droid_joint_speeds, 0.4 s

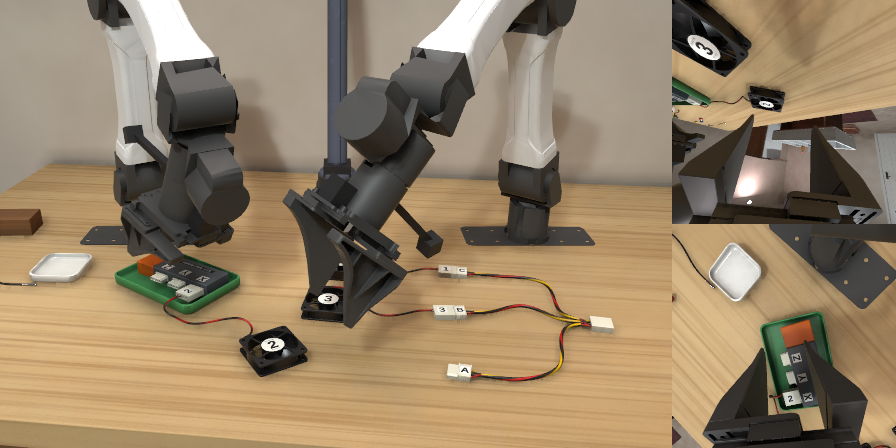R joints 32 5 121 75 99 -18, 211 -252 862, -21 -32 -92, -79 61 -3, 51. L joints 40 12 110 19 76 -16, 378 0 869, 32 -57 -75, 87 49 0, 75. Camera 1000 4 1240, -91 -1 -41, -1 100 0

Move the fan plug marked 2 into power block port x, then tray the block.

[-0.35, -0.02, -0.23, -0.01, -0.06, 0.06, 0.32, 0.25, 0.27, -0.26, 0.10, 0.21, 0.18, 0.01]
